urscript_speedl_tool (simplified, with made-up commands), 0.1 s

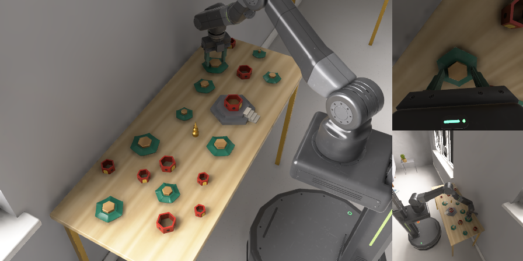R 81 1123 1416, 0 100 0, 92 0 39, 64. Base. Camera 1852, 0 74 67, 100 0 0

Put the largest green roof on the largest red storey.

speedl(in_tool([0.000, 0.000, 0.000, 0.00, 0.00, 0.00]), a=5)
rq_move(160)
set_base([0.000, 0.000, 0.00])
